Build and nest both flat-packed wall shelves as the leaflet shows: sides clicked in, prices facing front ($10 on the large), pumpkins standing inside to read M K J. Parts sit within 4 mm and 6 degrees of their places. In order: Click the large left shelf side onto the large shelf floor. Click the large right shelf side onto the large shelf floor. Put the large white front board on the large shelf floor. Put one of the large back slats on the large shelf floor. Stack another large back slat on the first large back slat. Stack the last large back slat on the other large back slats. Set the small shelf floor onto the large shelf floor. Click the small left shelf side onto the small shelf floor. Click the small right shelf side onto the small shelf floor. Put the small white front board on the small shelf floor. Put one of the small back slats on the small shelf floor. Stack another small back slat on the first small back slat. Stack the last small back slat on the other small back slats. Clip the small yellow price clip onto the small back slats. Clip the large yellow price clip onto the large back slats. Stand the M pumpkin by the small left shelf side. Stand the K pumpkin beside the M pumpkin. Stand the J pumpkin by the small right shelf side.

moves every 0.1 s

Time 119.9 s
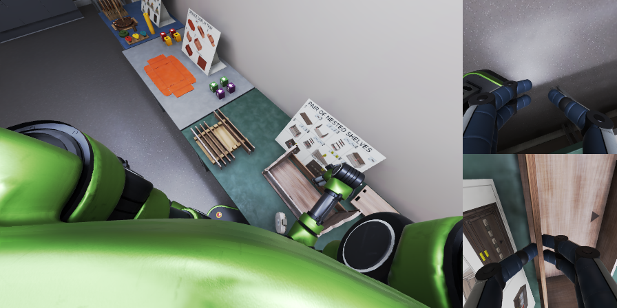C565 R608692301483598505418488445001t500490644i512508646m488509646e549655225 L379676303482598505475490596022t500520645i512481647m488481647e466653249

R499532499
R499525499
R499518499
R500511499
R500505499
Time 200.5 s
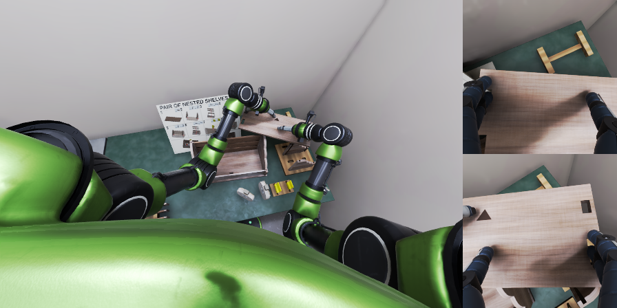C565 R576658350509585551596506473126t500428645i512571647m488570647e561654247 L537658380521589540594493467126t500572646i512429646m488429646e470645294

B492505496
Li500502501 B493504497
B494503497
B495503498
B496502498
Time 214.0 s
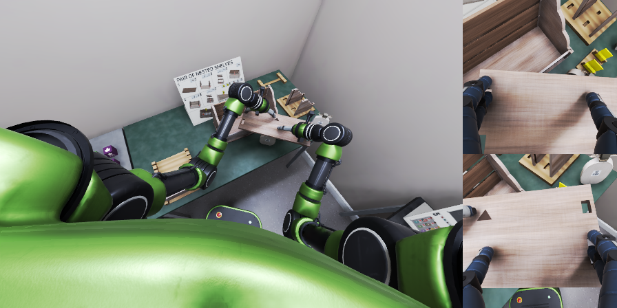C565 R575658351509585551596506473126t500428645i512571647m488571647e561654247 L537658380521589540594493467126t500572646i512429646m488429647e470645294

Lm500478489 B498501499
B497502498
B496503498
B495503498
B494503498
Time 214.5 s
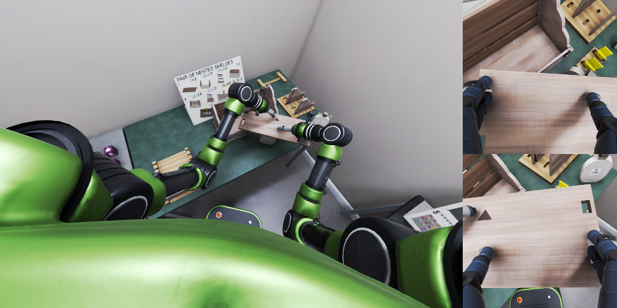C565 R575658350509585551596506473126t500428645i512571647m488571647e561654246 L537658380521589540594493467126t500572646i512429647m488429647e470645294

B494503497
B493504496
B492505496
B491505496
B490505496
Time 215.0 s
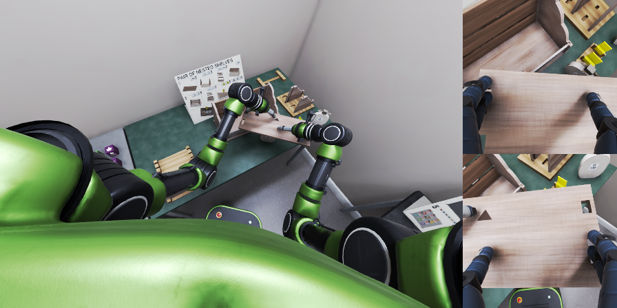C565 R575658350509585551596506473126t500428645i512571647m488571647e561654246 L537658380521589540594493467126t500572646i512429647m488429647e470645294

B490506495
B489507495
B488507494
B488507494
Lm500479489 B488507494
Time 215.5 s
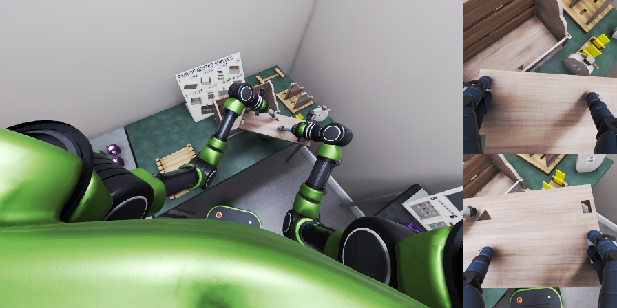C565 R575658350509585551596506473126t500428645i512571647m488571647e561654247 L537658380521589540594493467126t500572646i512429647m488429647e470645294

B487507494
Rm500523489 B486508494
B486508493
Rm500523489 B485509493
B485509493
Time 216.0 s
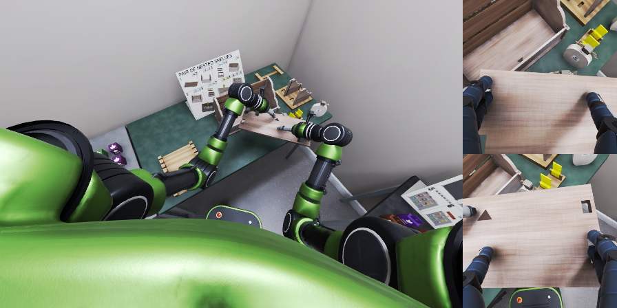C565 R575658350509585551596506473126t500428645i512571647m488571647e561654246 L537658380521589540594493467126t500572646i512429647m488429647e470645294

B485509493
B485508493
B485509493
Li500499500 B484509493
B484509493
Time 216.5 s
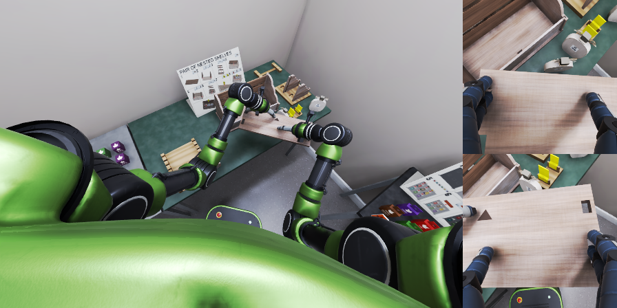C565 R575658350509585551596506473126t500428645i512571647m488571647e561654246 L537658380521589540594493467126t500572646i512429647m488429647e470645294

Rm500523488 Lm500478489 B484509493
B485509492
Li500501500 B485509492
Rm500523487 B485509493
B485509493
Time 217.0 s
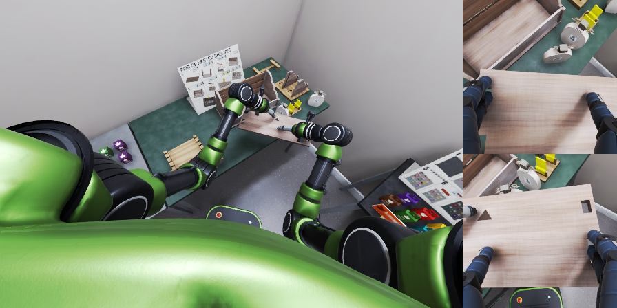C565 R575658350509585551596506473126t500428645i512571647m488571647e561654247 L537658380521589540594493467126t500572646i512429646m488429647e470645294

Rm500523487 B485508493
B485508493
B486508494
B487508494
B487508494
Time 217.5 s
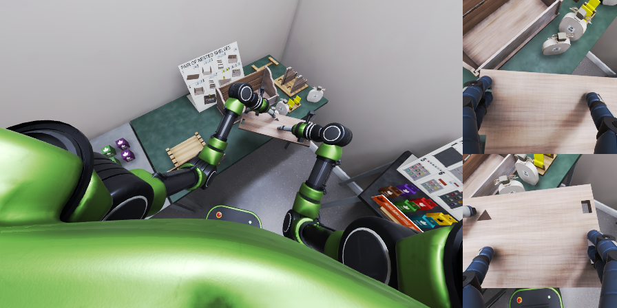C565 R575658351509585551596506473126t500428645i512571647m488571646e561654247 L537658380521589540594493467126t500572646i512429646m488429647e470645295

B487508494
B488507494
Rm500523489 B489506494
B489506495
B489506495
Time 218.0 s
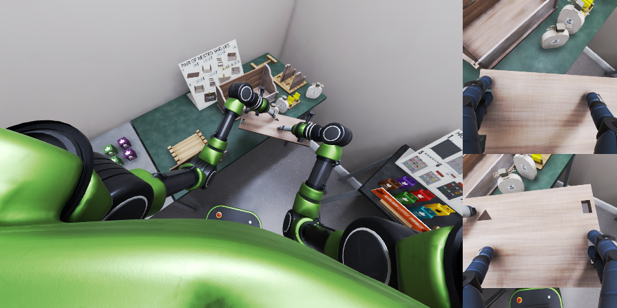C565 R575658351509585551596506473126t500428645i512571647m488571646e561654247 L537658380521589540594493467126t500572646i512429646m488429647e470645295

Lm500477489 B490506496
B491505496
B492505496
Lm500478489 B493504496
B494504497
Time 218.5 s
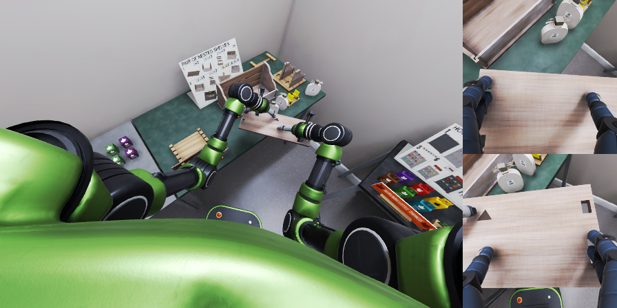C565 R576658351509585551596506473126t500428645i512571647m488571647e561654247 L537658380521589540594493467126t500572646i512429646m488428647e470645295

B495503498
B495503498
B496502498
Lm500479489 B497502498
hold
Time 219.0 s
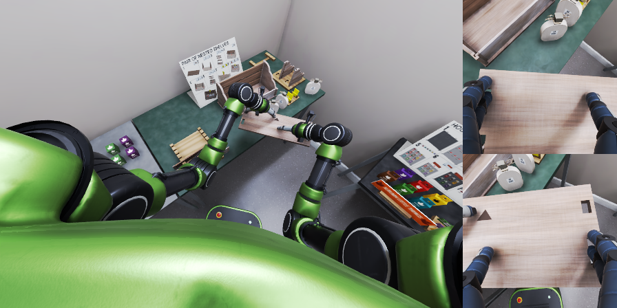C565 R576658351509585551596506473126t500428645i512571647m488571647e561654247 L537658380521589540594493467126t500572646i512429646m488428647e470645295

hold
hold
hold
hold
hold
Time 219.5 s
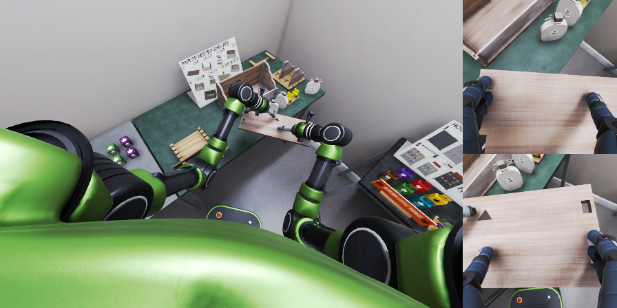C565 R575658350509585551596506473126t500428645i512571647m488571647e561654246 L537658380521589540594493467126t500572646i512429646m488429647e470645294

R488504499500502500500 L490505503500502500500
R475511501500505500500 L481511508500505500500
R460518502500508500500 L469519514500508500500
R451523503500511499500m500520489 L461524519501511500500
R445526503500512499500m500519490 L456527521501512501500
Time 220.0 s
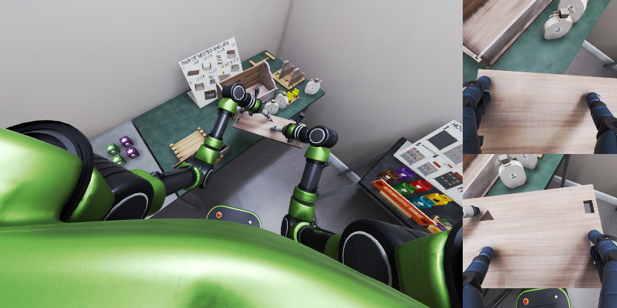C565 R565663352512585551594507466126t500428645i512571646m488574646e558655242 L530663383524589539591492460126t500572646i512428646m488427646e466645295

R442528503500513499500m500518490 L454529522501512501500i500502501m500482491
R442529503500512499500 L454530521500512501500
R443530503500512499500m500517491 L455531520500512501500
R444532503500512499500m500516492 L457532520501512501500i500502501m500483492
R444533503500512500500 L458534520501512501500m500484492
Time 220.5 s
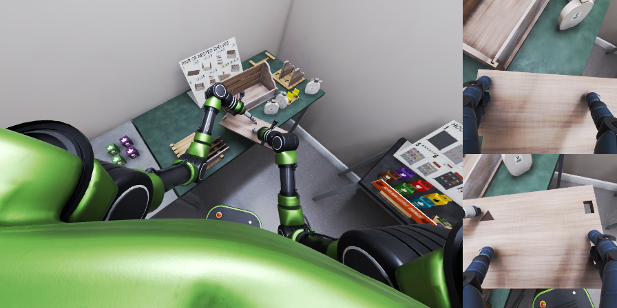C565 R543674354521586548587506451126t500428645i512571646m488574645e556655237 L514676391530589534584492446126t500572646i512428646m488426646e460644300

R444535503500512500500m500515492 L460535521501513501500i500503501
R445535504500512500500m500515493 L462535521501513501500m500485493
R450533504500512500500m500514493 L466532520501512501500
R457528503500511499500i500499501m500514494 L472528517501511501500m500485493
R471519501 L480518512
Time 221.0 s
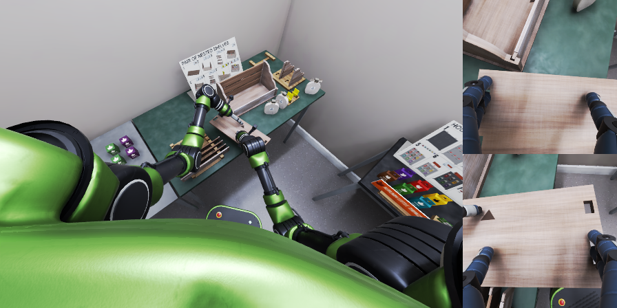C565 R522688356528586543577507437126t500428645i512571647m488574645e553655242 L500690399536589529573492433126t500572646i512429647m488427646e456639308

R484510499m500513494 Lm500486493
Rm500513494
Ri500500499 Lm500487494
Rm500512495
hold
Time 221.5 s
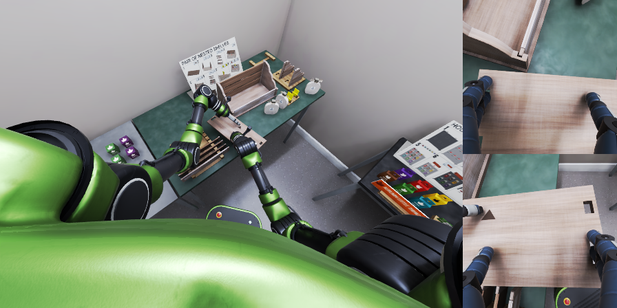C565 R518690357529585543576507435126t500428645i512570647m488574646e551655244 L497693400536589528571493430126t500572646i512429647m488427646e455638311

Ri500501500m500511495 Lm500488495
R502504498m500510495 L500502502
R503511500 L501508503
R504520500 L502517503m500489495
R503527500m500510496 L502524502
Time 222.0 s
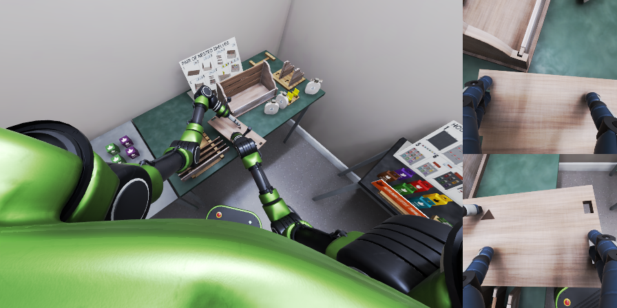C565 R519693358529585543576507435126t500428645i512571647m488573646e552655244 L498695401536589528571493430126t500572646i512429647m488427646e455637312

R502531499 L501530501m500490495
R501534498m500509496 L500532501
R500531498 L500529500m500490496
R500526497m500507497 L500524500m500491496
R500520497 L500518500
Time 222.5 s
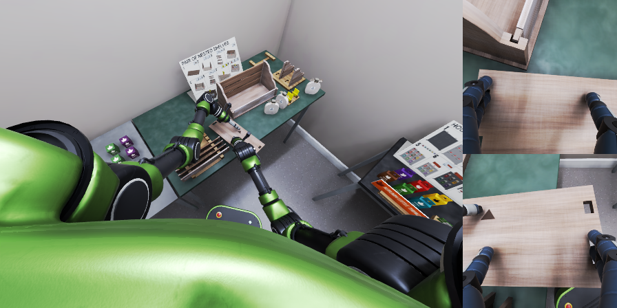C565 R519705358530585543576506435126t500428645i512571647m488573646e552655244 L498707401536589528571493430126t500572646i512429647m488427646e456635315

R501515497m500507497 L500514500i500501501
R501511498 L500509500m500492497
R501507498m500507497
Rm500507497 Lm500493497
R501502498499500500500 Lm500494498
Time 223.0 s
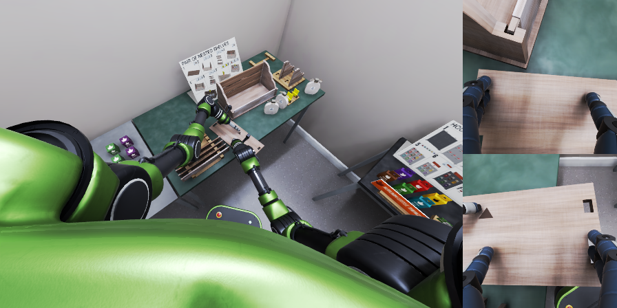C565 R519710358530585543576507435126t500428645i512571647m488571646e551655245 L498711402535589530571495430126t500572646i512428647m488426646e456634317

Lm500495498
hold
R500501499 Li500503500m500496498
R500502500497502497500m500507497 L501505499500499501500
R500504502495504495500 L503505499501497504500m500496498
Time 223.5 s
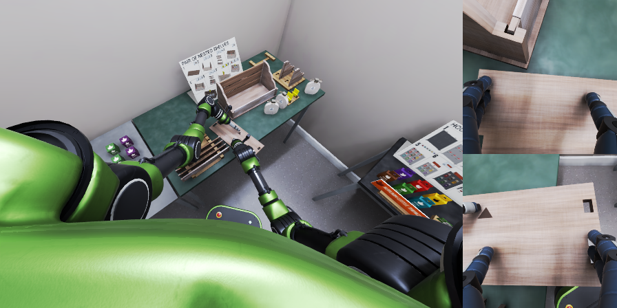C565 R519710358530586542575506435126t500428645i512571647m488571646e551655245 L498711402534589531572496430126t500572646i512428646m488427646e456634316

R500503503493505494500 L504504499502496507500i500503501m500497499
R500500504492505494500 L504501499502496509500
R501498502491505495500m500505498 L504500499503496511500t500497502i500501501m500497499
R502497502489505495500t500502501m500504499 L504499499503496513500t500495502i500499500
R503498502488505496500m500502500 L504499500504495514500t500494502i500498500m500498499
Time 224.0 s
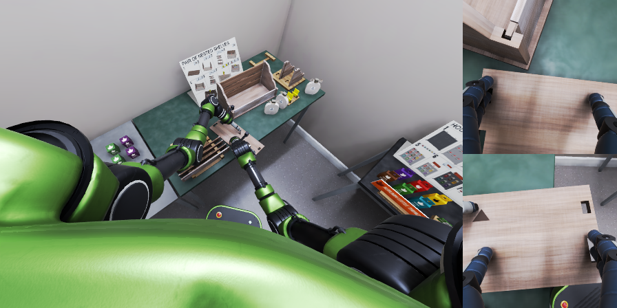C565 R519710360537587533571496430126t500426645i512571647m488576645e548653251 L499710402525591533575504433126t500576644i512430647m488426646e459636313

R503498502488505496500t500503502m500499501 L504500501504495513500m500500499
R504499503488505496500t500504502m500495502 Lt500493503m500503501
R503500502489505496500t500505502m500494502 L502504501503497507500t500492503
Rt500506502 L501505500t500491503
R503503499t500507502 L500505500502499504500m500502501
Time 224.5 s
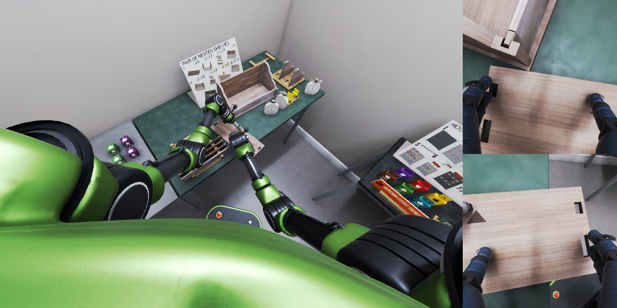C565 R519708361541589520567486427126t500425644i512571647m488572647e545651259 L500708403515592535576512436126t500576644i512429647m488428646e461637312

L500506500t500490504
Rt500508503 Lt500489504
Lt500488504
Rt500509503 L500506500
R503501498499500498500 L499501500502499501500t500487505
R502493497502499499500t500509504 L498494500502500498500
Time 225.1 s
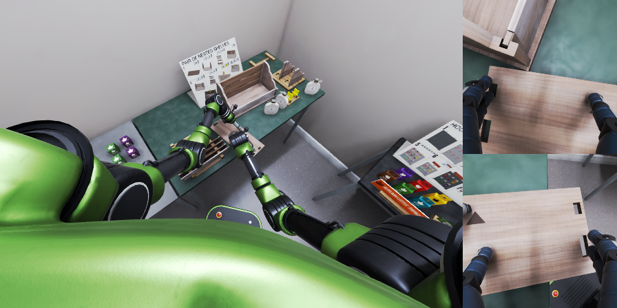C565 R520707361541589519567485427126t500427645i512571647m488572647e545651259 L500708403515592535576511436126t500574645i512429647m488429647e461637312

R501489496503498499500t500508503 L498490499501501497500t500488505
R500489497503498500500t500505502 L499490498
Rt500497499 L500492498501501499500t500503499
Rt500494498 Lt500508497
Lt500508497
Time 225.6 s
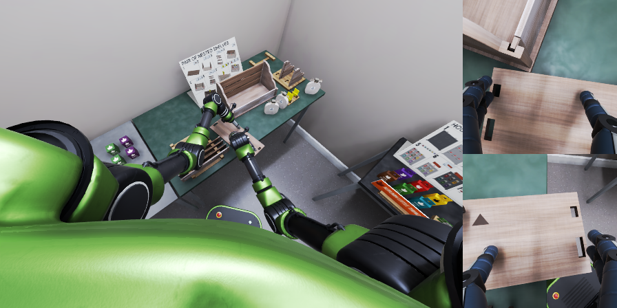C565 R520704360541588523568487428123t500431647i512571647m488572647e546652256 L500706402519592535576510435121t500567648i512429647m488429647e459638310

Lt500505498
L500500499
hold
R500500499
hold
hold
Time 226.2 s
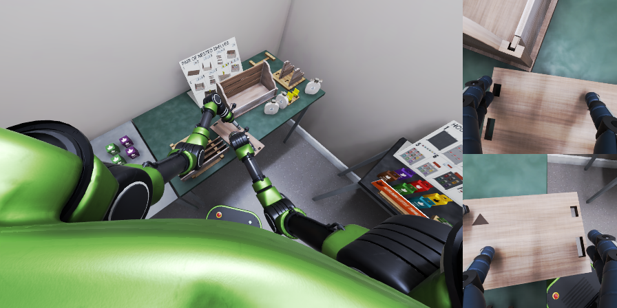C565 R520705360541588523568487428126t500429646i512571647m488572647e546652256 L499706402519592536576510435125t500572646i512429647m488429647e459638310

R501489499 L500486499
R501476499 L501473497500498500500
R501460499 L503460486501491501500
R501448499 L507454470501482501500
R501440498 L511452455502472502500
